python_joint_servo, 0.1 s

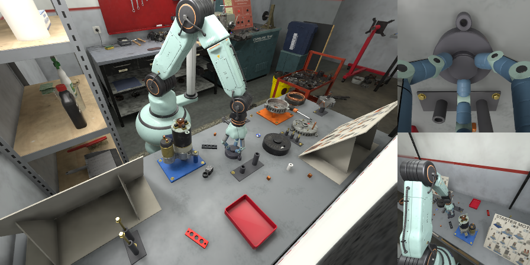R joints -23 26 119 -4 30 -33, 383 170 44, 0 0 -100, 49 87 0, 29, tips 0 -23 146, 19 12 146, -19 11 146. Torso joints 308. Base. Camera 802 -302 658, -64 41 -65, 55 84 -1
arm.servo_j([-0.408, 0.459, 2.077, -0.075, 0.520, -0.583])
arm.gripper.move(0.029)
arm.move_thumb(0.000, -0.023, 0.146)
arm.move_index(0.019, 0.012, 0.146)
arm.move_middle(-0.019, 0.011, 0.146)
torso.move(0.308)
base.move(0.000, 0.000, 0.000)

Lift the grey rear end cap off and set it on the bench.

arm.servo_j([-0.408, 0.469, 2.076, -0.077, 0.511, -0.582])
arm.gripper.move(0.014)
arm.move_thumb(0.000, -0.007, 0.139)
arm.move_index(-0.001, -0.001, 0.135)
arm.move_middle(-0.001, 0.001, 0.137)
